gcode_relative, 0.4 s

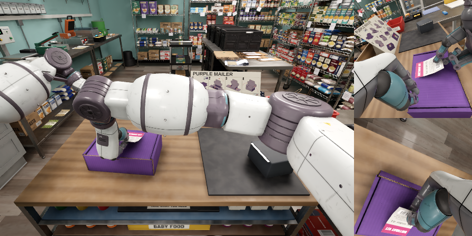R 714 190 114, 82 -7 -57, -53 32 -79, 0, tips 22 45 152, 26 61 154, 9 55 82. L 812 299 144, -21 -4 -98, -25 97 1, 0, tips 21 -49 153, 30 -64 155, 6 -63 154. Base. Head 0 31. Camera 227 0 512, 85 0 -52, 0 -100 0

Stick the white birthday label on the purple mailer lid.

T2 G91 G1 X-18.2 Y-57.9 Z-11.8 A0.2 B6.2 C-6.2 S0.0
